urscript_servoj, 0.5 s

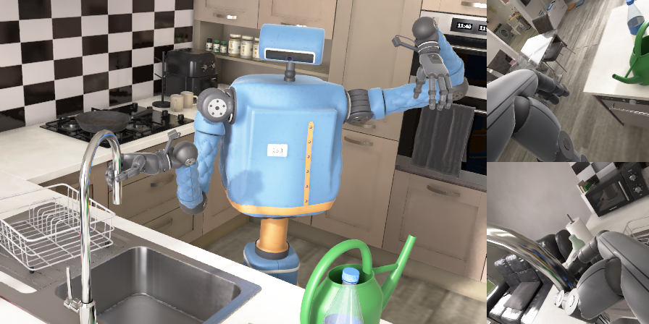R joints 7 10 24 138 -48 -86 109, 350 -576 345, 74 -61 -28, -64 -77 1, 7, tips 18 32 123, 24 53 123, 6 59 123, -14 61 120. L joints 131 69 -71 118 101 -108 51, 340 322 565, 0 0 -100, -100 0 0, 96, tips 17 13 122, 29 -106 123, 6 -107 125, -18 -107 121. Torso joints 529. Camera 1851 -603 935, -91 23 -34, 22 97 7
servoj([0.1165, 0.1685, 0.4238, 2.4010, -0.8452, -1.4958, 1.9090]) # right
rq_move(236) # right
set_thumb([0.018, 0.032, 0.123]) # right
set_index([0.024, 0.053, 0.123]) # right
set_middle([0.006, 0.059, 0.123]) # right
set_ring([-0.014, 0.061, 0.120]) # right
servoj([2.2818, 1.1970, -1.2471, 2.0602, 1.7652, -1.8863, 0.8978]) # left
rq_move(0) # left
set_thumb([0.017, 0.013, 0.122]) # left
set_index([0.029, -0.106, 0.123]) # left
set_middle([0.006, -0.107, 0.125]) # left
set_ring([-0.018, -0.107, 0.121]) # left
set_torso([0.529])

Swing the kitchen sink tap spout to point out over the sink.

servoj([0.2416, 0.1737, 0.0604, 2.2507, -1.2237, -1.7376, 2.1052]) # right
rq_move(255) # right
set_thumb([0.022, 0.067, 0.105]) # right
set_index([0.023, 0.037, 0.115]) # right
set_middle([0.006, 0.052, 0.120]) # right
set_ring([-0.014, 0.056, 0.118]) # right
servoj([2.2840, 1.2020, -1.2447, 2.0628, 1.7685, -1.8880, 0.8970]) # left
